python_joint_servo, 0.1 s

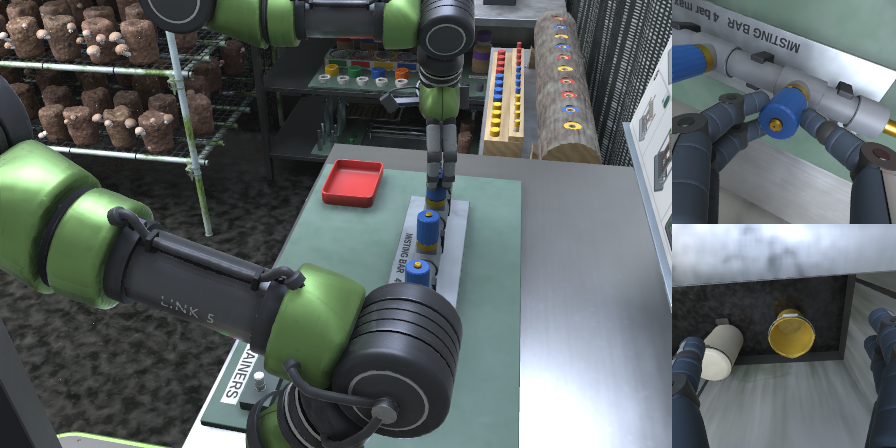R joints 5 44 32 -3 -116 -5, 625 -270 87, 0 0 -100, 100 0 0, 126, tips 0 -75 146, 12 74 147, -12 74 147. L joints 5 38 51 -22 -90 -85, 685 276 116, 6 -31 -95, -17 93 -31, 22, tips 0 20 145, 12 -20 146, -12 -18 146. Torso joints 829. Base. Camera 728 -550 617, -20 79 -58, 98 21 -4
right.servo_j([0.081, 0.774, 0.561, -0.058, -2.030, -0.088])
right.gripper.move(0.126)
right.move_thumb(0.000, -0.075, 0.146)
right.move_index(0.012, 0.074, 0.147)
right.move_middle(-0.012, 0.074, 0.147)
left.servo_j([0.095, 0.657, 0.894, -0.379, -1.573, -1.480])
left.gripper.move(0.022)
left.move_thumb(0.000, 0.020, 0.145)
left.move_index(0.012, -0.020, 0.146)
left.move_middle(-0.012, -0.018, 0.146)
torso.move(0.829)
base.move(0.000, 0.000, 0.000)

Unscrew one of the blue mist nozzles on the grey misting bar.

right.servo_j([0.082, 0.776, 0.558, -0.058, -2.028, -0.088])
left.servo_j([0.092, 0.648, 0.907, -0.282, -1.811, -0.852])
left.gripper.move(0.007)
left.move_thumb(0.000, 0.008, 0.141)
left.move_index(0.012, -0.010, 0.143)
left.move_middle(-0.012, -0.009, 0.143)
